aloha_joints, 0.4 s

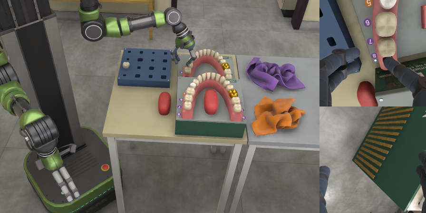R joints 0 15 88 0 -112 0, 617 -220 162, 53 0 -85, 85 0 53, 126, tips 0 -75 146, 12 74 147, -12 74 147. L joints 63 -6 104 24 -68 141, 296 552 106, -3 -2 -100, 89 45 -3, 35, tips 0 25 145, 12 -27 146, -12 -27 146. Torso joints 767. Base. Camera 1276 -369 1153, -55 44 -71, 62 79 1
[1.094, -0.108, 1.822, 0.411, -1.181, 2.461, 0.28, 0.000, 0.025, 0.145, 0.012, -0.027, 0.146, -0.012, -0.027, 0.146, 0.001, 0.269, 1.540, 0.001, -1.952, -0.002, 1.00, 0.000, -0.075, 0.146, 0.012, 0.074, 0.147, -0.012, 0.074, 0.147, 0.767, 0.000, 0.000, 0.000]

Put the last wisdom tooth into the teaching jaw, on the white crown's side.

[1.318, -0.322, 2.016, 0.617, -1.633, 1.695, 0.30, 0.000, 0.028, 0.146, 0.012, -0.027, 0.147, -0.012, -0.027, 0.146, 0.001, 0.271, 1.537, 0.001, -1.951, -0.002, 1.00, 0.000, -0.075, 0.146, 0.012, 0.074, 0.147, -0.012, 0.074, 0.147, 0.767, 0.000, 0.000, 0.000]
